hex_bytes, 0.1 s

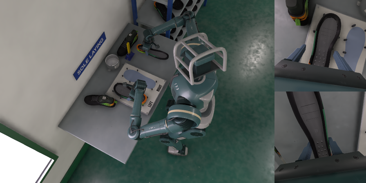R -10 1656 1125, 1 100 1, -45 1 -89, 52. L -141 1628 755, -36 92 15, 41 1 91, 91. Base. Camera 1715, -5 90 43, 100 6 0

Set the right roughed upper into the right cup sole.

81182B7F18008008E399F8FE7537E681F8267CB2C9800800800
